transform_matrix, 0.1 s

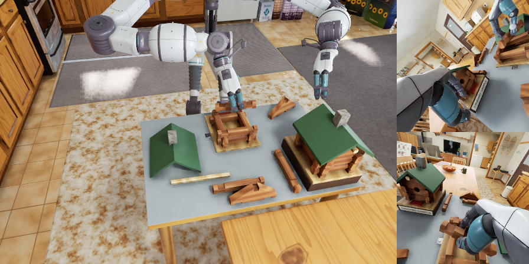R 596 108 144, -6 34 -94, 100 2 -5, 18, tips 21 40 153, 30 79 154, 6 79 154. L 555 442 174, 31 14 -94, -89 38 -24, 36, tips 22 -30 153, 30 -86 154, 5 -86 154. Base. Camera 1473 -38 823, -72 -2 -69, -2 100 0
right matrix: -0.004 0.998 -0.056 0.596 0.941 0.023 0.339 0.108 0.340 -0.052 -0.939 0.144; gripper: 0.018; thumb: 0.021 0.040 0.153; index: 0.030 0.079 0.154; middle: 0.006 0.079 0.154
left matrix: -0.326 -0.892 0.313 0.555 -0.912 0.384 0.142 0.442 -0.247 -0.239 -0.939 0.174; gripper: 0.036; thumb: 0.022 -0.030 0.153; index: 0.030 -0.086 0.154; middle: 0.005 -0.086 0.154
base: 0.000 0.000 0.000

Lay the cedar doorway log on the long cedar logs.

right matrix: -0.135 0.985 -0.103 0.570 0.931 0.162 0.328 0.097 0.340 -0.052 -0.939 0.136; gripper: 0.003; thumb: 0.024 0.067 0.143; index: 0.029 0.060 0.148; middle: 0.006 0.069 0.150
left matrix: -0.326 -0.893 0.311 0.555 -0.912 0.384 0.143 0.442 -0.247 -0.237 -0.939 0.173; index: 0.030 -0.087 0.154
